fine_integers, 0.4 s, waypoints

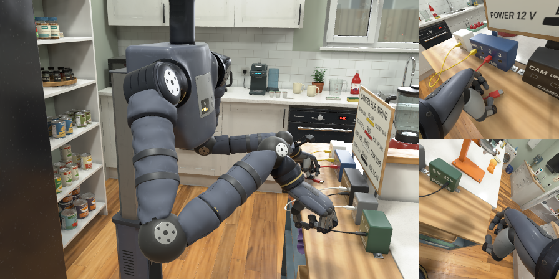R 451 -165 138, 0 0 -100, 100 0 0, 4, tips 18 33 106, 18 61 108, 6 43 74, -10 40 66, -22 39 59. L 435 473 14, 42 -17 -89, -37 -93 0, 10, tips 18 -29 106, 17 -65 108, 7 -44 74, -10 -40 66, -22 -39 59. Base. Camera 452 -962 607, -30 91 -30, 95 32 1
45071,-16472,13750,22250,22159,-7,391,1760,3315,10608,1830,6085,10751,620,4327,7407,-968,4049,6559,-2159,3939,5948,43457,47260,1372,29181,-5616,6973,1042,1773,-2906,10648,1736,-6531,10822,656,-4363,7411,-1011,-4007,6594,-2160,-3939,5926,0,0,0

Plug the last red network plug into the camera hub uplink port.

45078,-16384,13781,22289,22171,31,383,1814,3293,10611,1775,6135,10806,616,4328,7396,-968,4048,6567,-2141,3919,5896,43964,47008,-228,29188,-5608,6964,1017,1780,-2886,10650,1708,-6532,10813,654,-4381,7356,-1015,-3996,6596,-2110,-3944,5941,40,0,-11
